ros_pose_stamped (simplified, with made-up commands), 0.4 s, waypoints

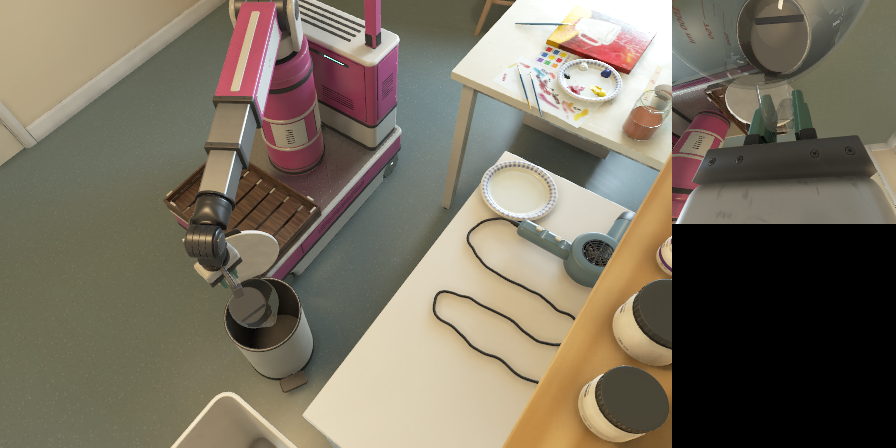R 580 402 701, -1 -2 -100, 100 -8 -1, 22. Camera 775 1019 1792, -37 -38 -85, -62 78 -8
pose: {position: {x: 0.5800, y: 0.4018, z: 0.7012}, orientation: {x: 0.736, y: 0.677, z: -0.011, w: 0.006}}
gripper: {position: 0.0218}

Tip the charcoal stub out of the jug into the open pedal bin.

pose: {position: {x: 0.6035, y: 0.3666, z: 0.6535}, orientation: {x: 0.649, y: 0.751, z: -0.079, w: 0.090}}
gripper: {position: 0.0000}
